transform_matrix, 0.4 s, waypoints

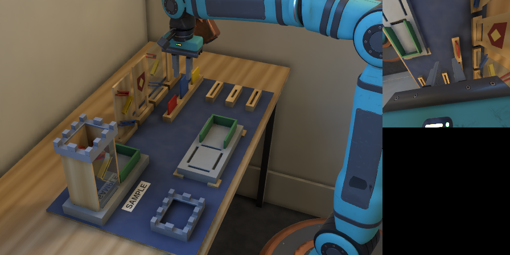R 624 -150 177, -1 0 -100, 100 4 -1, 28. Camera 120 890 842, 33 -73 -60, -91 -42 0
matrix: -0.044 0.999 -0.006 0.624 0.999 0.044 0.005 -0.150 0.005 -0.005 -1.000 0.177; gripper: 0.028

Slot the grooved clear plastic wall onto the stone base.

matrix: -0.045 0.999 -0.003 0.750 0.999 0.045 0.003 -0.225 0.003 -0.003 -1.000 0.233
